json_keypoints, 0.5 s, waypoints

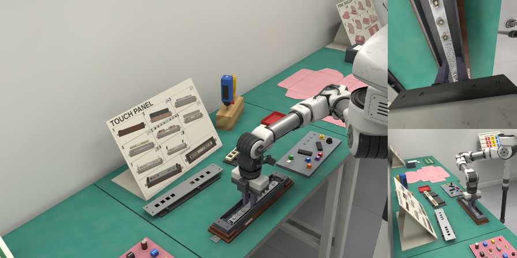R 549 83 27, 0 0 -100, -100 0 0, 19. Base. Camera -48 893 919, 61 -60 -52, -73 -69 -6
{"arm": {"points": [548.7, 82.9, 146.6, 568.7, 83.1, 26.7, 529.9, 83.0, 26.5]}, "base": [0.0, 0.0, 0.000]}

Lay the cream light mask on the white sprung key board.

{"arm": {"points": [548.7, 82.9, 145.6, 576.2, 83.1, 25.7, 522.4, 82.9, 25.4]}, "base": [-0.2, -0.1, 0.000]}
